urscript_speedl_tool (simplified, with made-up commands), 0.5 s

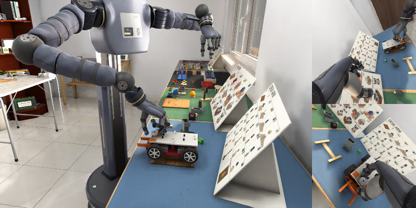R -9 360 719, -1 100 -1, 99 1 16, 37, tips 15 20 125, 24 72 125, 6 73 125, -10 40 66, -22 39 59. L 241 113 1024, 1 100 0, -25 0 97, 46, tips 15 -5 124, 15 -88 125, 6 -44 74, -10 -40 66, -22 -39 60. Base. Camera 1216, 0 33 94, 100 0 0

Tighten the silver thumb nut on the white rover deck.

right: speedl(in_tool([-0.006, 0.001, -0.001, -0.01, -0.02, -1.48]), a=5)
right: rq_move(156)
right: set_thumb([0.000, 0.000, 0.000])
right: set_index([0.000, 0.000, 0.000])
right: set_middle([0.000, 0.000, 0.000])
right: set_ring([0.000, 0.000, 0.000])
right: set_little([0.000, 0.000, 0.000])
left: speedl(in_tool([0.000, 0.000, 0.000, 0.00, 0.00, 0.00]), a=5)
left: rq_move(133)
left: set_thumb([0.000, 0.000, 0.000])
left: set_index([0.000, 0.000, 0.000])
left: set_middle([0.000, 0.000, 0.000])
left: set_ring([0.000, 0.000, 0.000])
left: set_little([0.000, 0.000, 0.000])
set_base([0.000, 0.000, 0.000])
